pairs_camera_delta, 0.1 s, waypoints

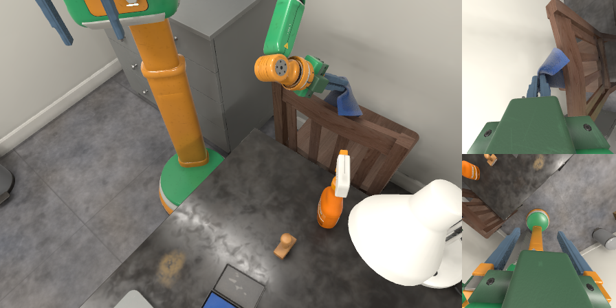R -238 -206 549, 8 55 83, -99 11 3, 80. L 264 -167 769, 80 1 59, -38 78 50, 4. Camera 1576, -8 -55 -83

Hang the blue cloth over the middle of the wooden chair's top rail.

R: position x=+1 y=+0 z=+0 rotation rx=+0.0 ry=+0.1 rz=-0.1 | L: position x=-15 y=+28 z=+7 rotation rx=+1.1 ry=+0.0 rz=-1.8 grip=-4
